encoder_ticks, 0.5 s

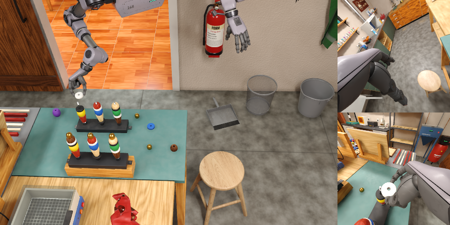R joints -53 15 130 -34 -82 148, 153 -446 231, 46 -19 -87, -47 -88 -6, 26, tips 16 16 124, 22 69 126, 5 44 65, -12 42 58, -28 39 52. L joints 4 74 125 -122 71 -144, 418 341 433, 0 0 -100, -100 0 0, 96, tips 15 12 123, 26 -105 124, 5 -106 125, -16 -106 122, -40 -102 103. Torso joints 801. Base. Camera 1574 -539 1482, -62 27 -73, 44 90 -5
1445,2224,3525,1656,1117,3729,26,16,16,124,22,69,126,5,44,65,-12,42,58,-28,39,52,2088,2892,3472,659,2860,407,96,15,12,123,26,-105,124,5,-106,125,-16,-106,122,-40,-102,103,801,0,0,2048

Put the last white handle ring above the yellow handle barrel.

1479,2291,3503,1712,1098,3758,10,17,24,123,21,61,124,5,44,65,-12,42,58,-28,39,52,2088,2894,3472,660,2859,408,96,15,12,123,26,-105,124,5,-106,125,-16,-106,122,-40,-102,103,801,0,0,2048
